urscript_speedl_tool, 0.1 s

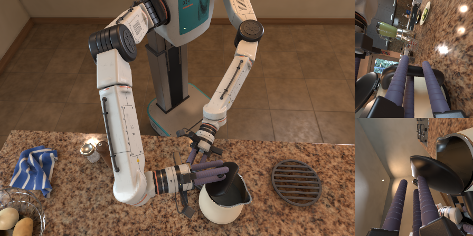R 94 618 221, 97 10 21, 5 77 -63, 29. L 3 768 263, -43 16 -89, -40 85 35, 36. Camera 896, -4 84 54, 100 5 0

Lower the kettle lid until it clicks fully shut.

speedl(in_tool([0.016, 0.034, 0.034, -0.34, -0.03, 0.60]), a=5) # right
rq_move(205) # right
speedl(in_tool([-0.003, -0.001, 0.003, 0.00, 0.00, 0.00]), a=5) # left
rq_move(221) # left
